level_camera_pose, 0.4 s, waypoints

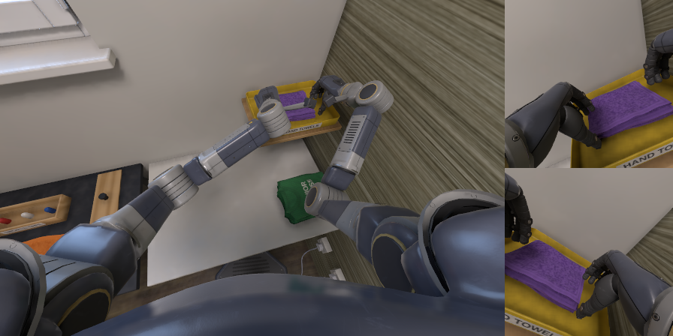R 233 460 562, -20 91 36, -24 -40 88, 50, tips 7 -8 123, 21 58 126, 4 57 126, -13 56 122, -28 89 109. L 79 460 519, 18 87 45, 24 40 -88, 49, tips 7 5 124, 21 -59 126, 4 -58 125, -13 -56 122, -28 -58 109. Base. Head -6 60. Camera 1665, 0 87 50, 100 0 0
R558615390480591536476460588050t500500500i500500500m500500500r500500500l500500500 L520615380518587545524540412049t500500500i500500500m500500500r500500500l500500500 B500500500 E500500

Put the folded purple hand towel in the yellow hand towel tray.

R558614390479591537476459588052t504507501i499512500m500515500r500516500 L520614379518587545524541412052t504495500i500488500m500487500r500483500l500487500
